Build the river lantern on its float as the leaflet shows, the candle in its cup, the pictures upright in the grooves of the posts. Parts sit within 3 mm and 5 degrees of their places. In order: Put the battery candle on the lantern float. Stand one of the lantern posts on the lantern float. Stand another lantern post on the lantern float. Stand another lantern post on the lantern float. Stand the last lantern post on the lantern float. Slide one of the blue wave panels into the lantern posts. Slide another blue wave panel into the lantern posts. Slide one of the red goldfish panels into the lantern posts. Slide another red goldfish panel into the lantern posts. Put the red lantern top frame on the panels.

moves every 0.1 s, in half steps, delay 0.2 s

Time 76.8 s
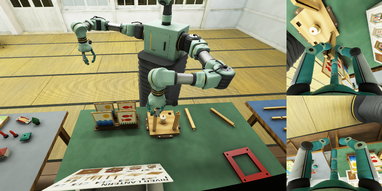C543 R397626483500600500579500439031t500476647i520512646m480511646e407578552 L519644369500600499507499400014t500510646i516492646m484493646e589588376

hold
hold
hold
hold
hold
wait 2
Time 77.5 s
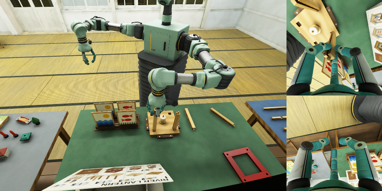C543 R397626483500600500579500439031t500476647i520512646m480511646e407578552 L519644369500600499507499400014t500510646i516492646m484493646e589588377

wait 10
L502504504
L503512507
L504516509
L504514509
L503514507
L502516505
L501516502
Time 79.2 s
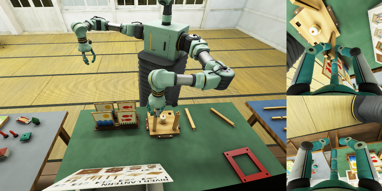C543 R397626483500600500579500439031t500476647i520512646m480511646e407578552 L519647370500600499507499400014t500510646i516492646m484493646e589590377

L502512499
L501512497503500501500
L502514495504500500500
L502516490509500500500
L502516484511500500500
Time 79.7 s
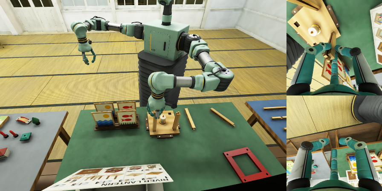C543 R397626483500600500579500439031t500476647i520512646m480511646e407578552 L519650370500600499507499400014t500510646i516492646m484493646e589592377

L501512487
L500506491504500500500
L502500499
hold
hold
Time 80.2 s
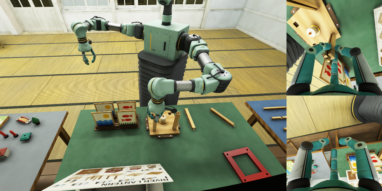C543 R397626483500600500579500439031t500476647i520512646m480511646e407578552 L519653367500600505507505400014t500510646i516492646m484493646e588594377

hold
hold
hold
hold
hold
hold
hold
hold
hold
hold
hold
L503498501
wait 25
Lt500501500i497500499
L503500501t500507501i500498500m500498500
Lt500513501i504496500m495496501
L503496501t500514501i506496500m494495501
L503480501i506496500m494495500
L503458501i503498500m497497500
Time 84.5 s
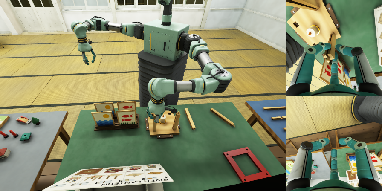C543 R397626483500600500579500439031t500476647i520512646m480511646e407578552 L519654368500600505507505400021t500516646i518490647m483491646e588594377

L503434501m499499500
L503418501
L501412502
L501420502502500499500
L501444502
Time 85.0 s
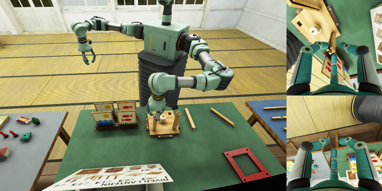C543 R397626483500600500579500439031t500476647i520512646m480511646e407578552 L519645367500600505507505400036t500525647i522487647m478487647e588589376

hold
L503490501
hold
hold
B499501504
